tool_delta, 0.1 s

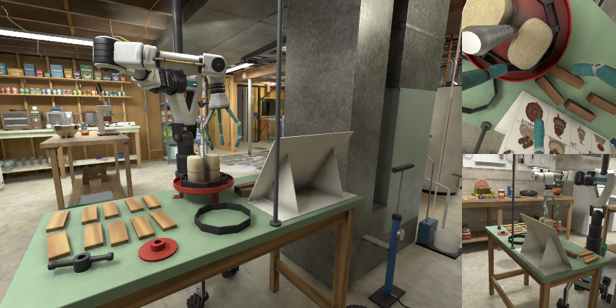R -31 125 909, 9 99 5, 79 -10 60, 97, tips 0 -55 199, 48 28 200, -47 27 199. Base. Camera 342, 0 18 98, 100 1 0

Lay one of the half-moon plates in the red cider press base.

R486575528503499494501t500500500i500500500m500500500 B500500500
